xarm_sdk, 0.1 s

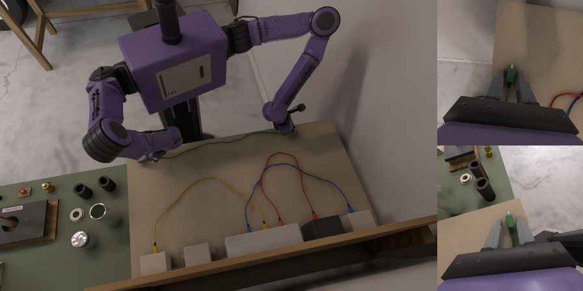R 189 -265 22, -27 -65 -71, -92 38 1, 30. L 371 374 23, 19 51 -84, 93 -36 -1, 30. Base. Camera 750 -182 1043, -40 20 -89, 45 89 0
right.set_servo_cartesian([188.5, -265.3, 21.8, 179.3, -44.6, -112.0])
right.set_gripper_position(270)
left.set_servo_cartesian([371.1, 374.1, 23.1, -179.5, -33.3, 68.6])
left.set_gripper_position(271)
base.move(0.0, 0.0, 0.0)

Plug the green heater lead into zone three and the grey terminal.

right.set_servo_cartesian([187.4, -268.5, 17.7, 179.4, -44.5, -112.0])
left.set_servo_cartesian([372.1, 377.1, 18.3, -179.7, -33.3, 68.7])
base.move(-0.1, 0.0, 0.0)
